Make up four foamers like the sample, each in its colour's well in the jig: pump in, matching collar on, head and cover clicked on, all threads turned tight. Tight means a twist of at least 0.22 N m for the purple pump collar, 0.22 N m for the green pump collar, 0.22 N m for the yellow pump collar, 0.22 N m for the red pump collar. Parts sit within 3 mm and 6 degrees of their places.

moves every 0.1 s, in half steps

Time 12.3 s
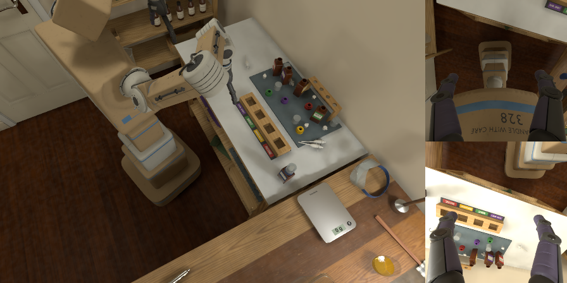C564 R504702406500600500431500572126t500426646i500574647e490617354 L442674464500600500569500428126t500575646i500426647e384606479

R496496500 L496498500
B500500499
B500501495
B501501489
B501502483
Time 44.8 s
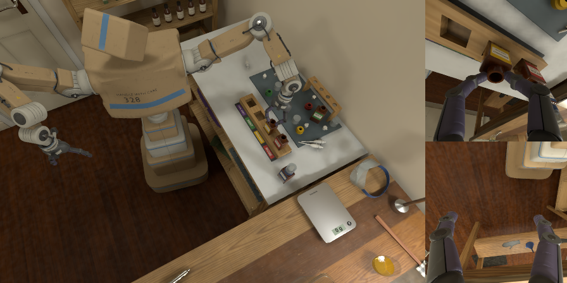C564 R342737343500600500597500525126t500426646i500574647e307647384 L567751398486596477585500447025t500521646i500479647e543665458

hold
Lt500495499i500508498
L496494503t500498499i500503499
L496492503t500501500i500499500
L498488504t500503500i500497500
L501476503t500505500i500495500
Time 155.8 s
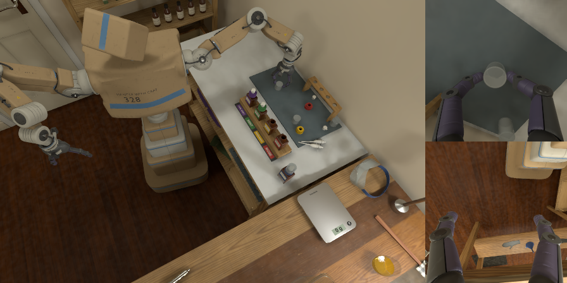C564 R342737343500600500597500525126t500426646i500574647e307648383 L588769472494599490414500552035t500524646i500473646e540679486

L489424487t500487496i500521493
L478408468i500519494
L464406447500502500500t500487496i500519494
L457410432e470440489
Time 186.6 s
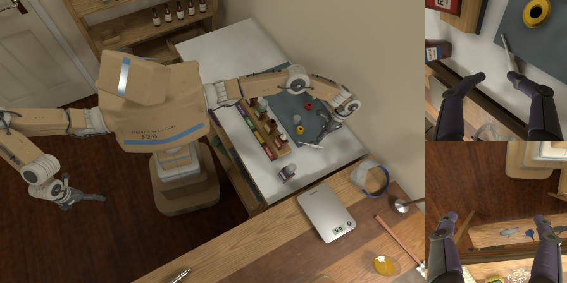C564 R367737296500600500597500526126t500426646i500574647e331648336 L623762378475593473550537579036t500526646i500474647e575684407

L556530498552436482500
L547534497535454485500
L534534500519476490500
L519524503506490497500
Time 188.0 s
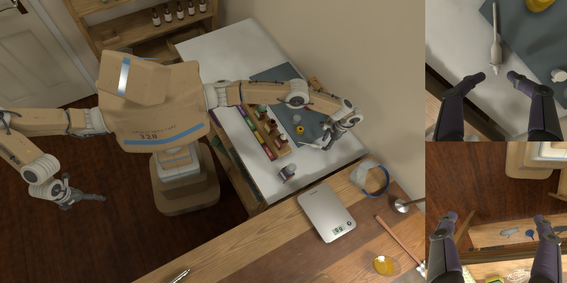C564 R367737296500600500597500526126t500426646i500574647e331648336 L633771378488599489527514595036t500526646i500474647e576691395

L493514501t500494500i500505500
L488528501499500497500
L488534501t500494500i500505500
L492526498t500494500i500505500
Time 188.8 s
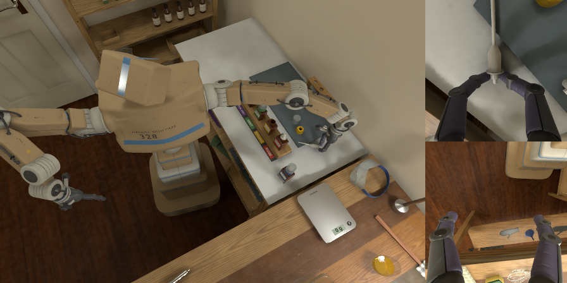C564 R367737296500600500597500526126t500426646i500574647e331648336 L632778377489599489527514595013t500513647i500483647e577693395

Lt500498499i500503499
Lt500495497i500510496
L497496501t500491495i500516493
L497492501t500489495i500516493
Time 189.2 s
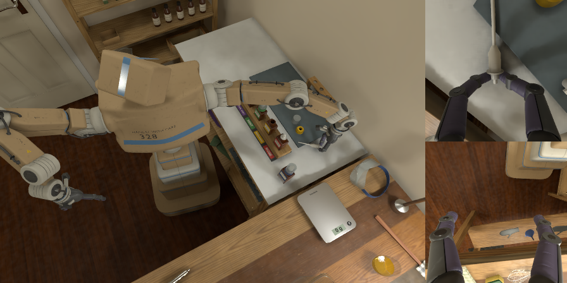C564 R367737296500600500597500526126t500426646i500574647e331648336 L632778377489599489527514595010t500512646i500485646e577693395

L500470504i500516494
L500440509500502500500
L495408513495508502500i500515494
L487388516488518505500
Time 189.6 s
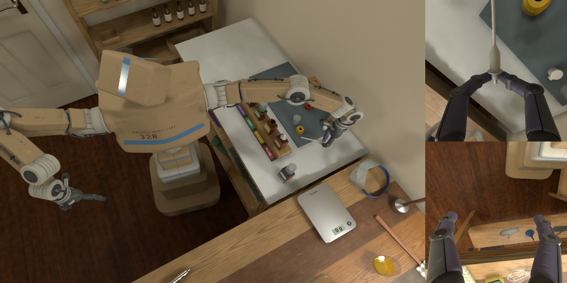C564 R367737296500600500597500526126t500426646i500574647e331648336 L632765379488598487530517594008t500511645i500486646e576687397

L477388522477536510500
L469396524464554513500
L457414525453564512500e500502565
L449424525448566509500
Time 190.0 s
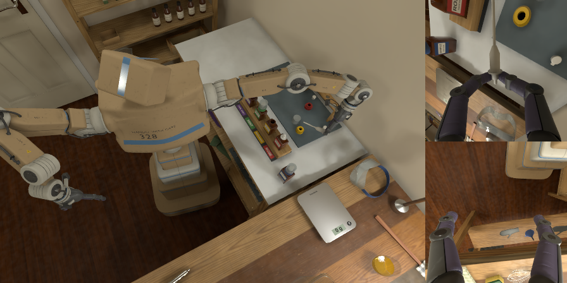C564 R367737296500600500597500526126t500426646i500574647e331648336 L625745383472591468560542568008t500511645i500487646e575681407

L437432526445564505500
L433442524444558502500
L425444522437556499500
L422450524435554495500
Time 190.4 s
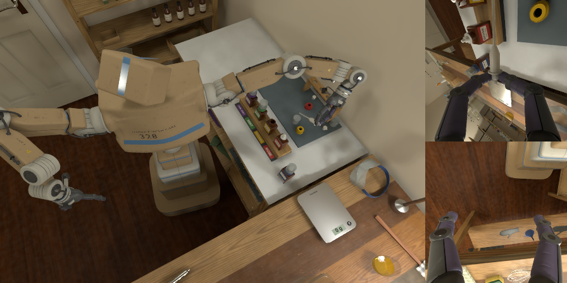C564 R367737296500600500597500526126t500426646i500574647e331648336 L612733387456573448578560518008t500511645i500487646e572680422

L419454525432550492500
L418458527430546488500
L415462525426542486500e462516582
L414468527425538483500e461528579
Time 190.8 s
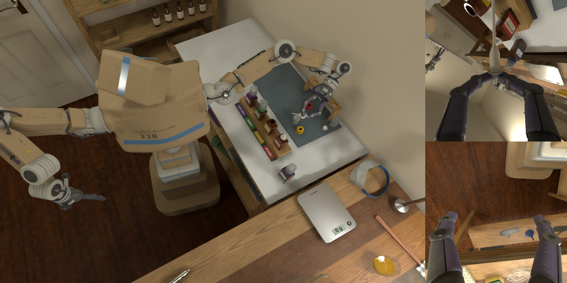C564 R367737296500600500597500526126t500426646i500574647e331648336 L595725392443548433581548465007t500511645i500487646e565681440

L412474526424532481500
L411478528423526480500
L405484529431520482500
L405490529441514483500
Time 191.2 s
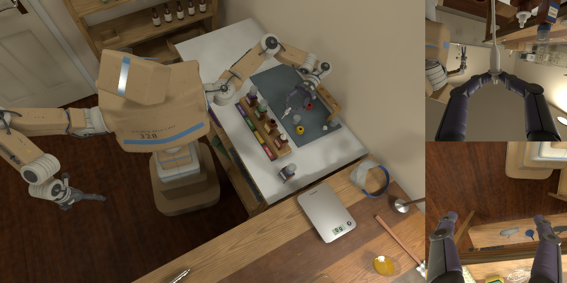C564 R367737296500600500597500526126t500426646i500574647e331648336 L577720397436520426576511436007t500511645i500487646e554690457

L423500523463508489500
L448510513482504495500
L474510507
hold
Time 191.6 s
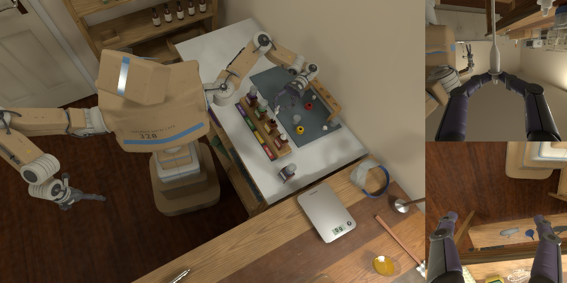C564 R367737296500600500597500525126t500426646i500574647e331648336 L568722400434512426575500434007t500511645i500487646e546694464

hold
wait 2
L498506499502500501500
L499518497505500503500
L501534498
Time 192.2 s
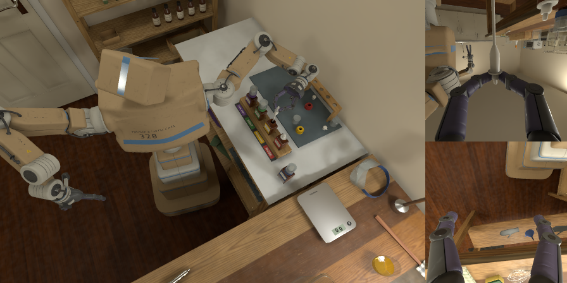C564 R367737296500600500597500526126t500426646i500574647e331648336 L568724399434513426575502434007t500511645i500487646e547693463

L500548500
L497558501
L497560501
L497554501
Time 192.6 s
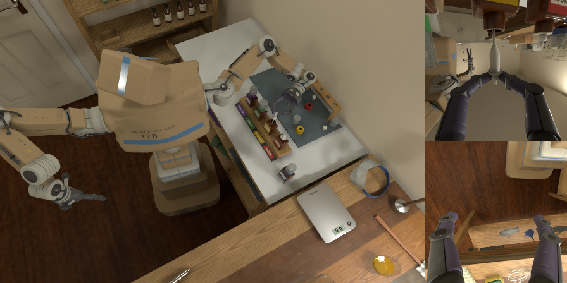C564 R367737296500600500597500526126t500426646i500574647e331648336 L568736399434513426575502434007t500511645i500487646e551696460

L497546501
L497536501
L499532502
L497526501
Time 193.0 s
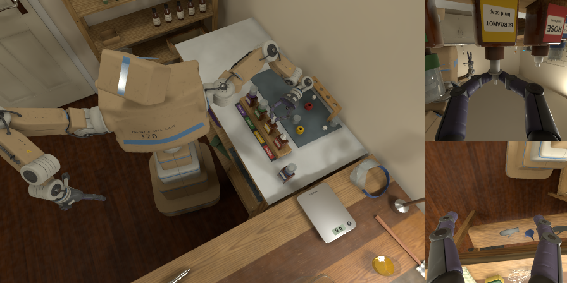C564 R367737296500600500597500526126t500426646i500574647e331648336 L568745399434513426575502434007t500511645i500487646e554700458

L497522501
L496516503
L497510501
hold
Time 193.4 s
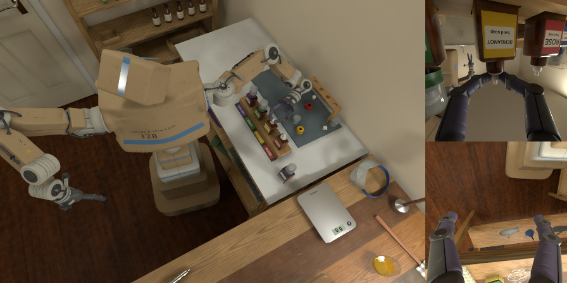C564 R367737296500600500597500526126t500426646i500574647e331648336 L568749399434513426575502434007t500511645i500487646e555701457

L499498502
hold
hold
L496496503t500493498i500511496
L495494504t500498499i500504499
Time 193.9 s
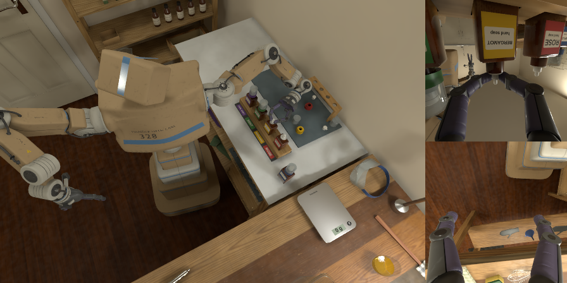C564 R367737296500600500597500526126t500426646i500574647e331648336 L568749399434513426575502434008t500511646i500487646e555701457

L495494504t500501500i500499500
L496490503t500503500i500497500
L502478501t500505500i500495500
L508466502504500502500t500519500i500482500
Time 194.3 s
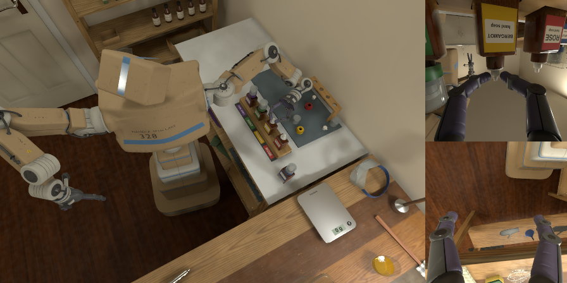C564 R367737296500600500597500526126t500426646i500574647e331648336 L569746399434514426575502434017t500516646i500483646e554700457

L530468502520498501500t500525500i500477500
L552480505542492502500i500482500
L562490503564484502500
L564494502580478503500t500503500
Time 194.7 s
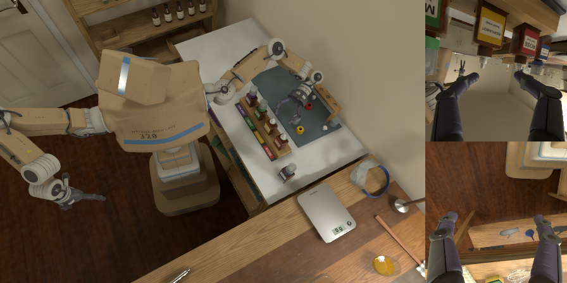C564 R367737296500600500597500526126t500426646i500574647e331648336 L580744400439538430579525445060t500539646i500463646e558690453

L563498501587470503500
L560502502586462500500
L558506501582456495500
L555512502577452491500
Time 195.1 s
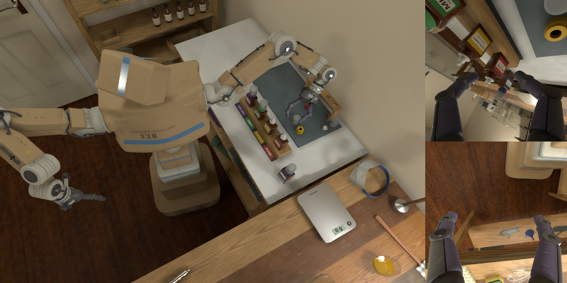C564 R367737296500600500597500526126t500426646i500574647e331648336 L593746400457575451589545491060t500539646i500462646e561669437

L555520502575446485500
L549528501571442481500
L542538502566438474500e491450401
L535548502561438471500
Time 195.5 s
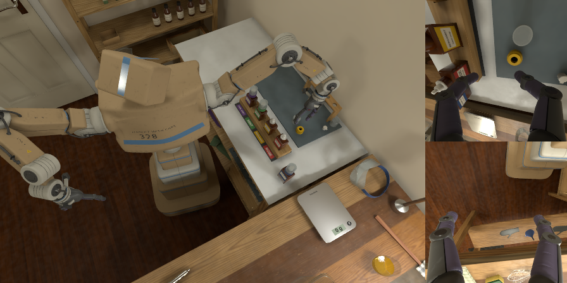C564 R367737296500600500597500525126t500426646i500574647e331648336 L604754401484597482585523547061t500539646i500462646e560656417

L527562501547446471500
L520572501533460476500
L512570502517478484500
L505556503
